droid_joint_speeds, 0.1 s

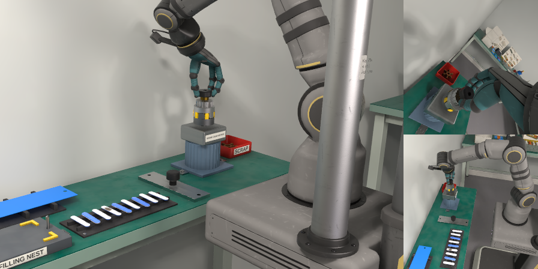R joints -27 20 -28 98 -29 71 107, 469 -83 987, 0 0 -100, -9 -100 0, 27, tips 14 18 104, 20 58 106, 5 58 106. Torso joints 520. Base. Camera -483 821 1264, 70 -66 -28, -68 -73 3

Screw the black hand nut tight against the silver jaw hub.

[-0.01, -0.01, -0.01, 0.01, 0.00, -0.02, 0.02, 0.85, 0.000, 0.000, 0.000, 0.000, 0.000, 0.000, 0.000, 0.000, 0.000, 0.000, 0.000, 0.000, 0.00]
